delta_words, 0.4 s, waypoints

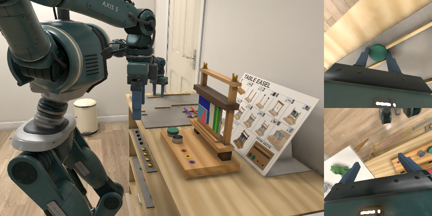R -52 217 627, 0 100 0, 0 0 100, 110. L -7 461 1591, 0 100 0, 87 0 -49, 48. Base. Camera 483, 1 33 94, 100 -4 0

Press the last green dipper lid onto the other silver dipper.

L right 2 up 18 near 4 cw 2 close 10 B500500500
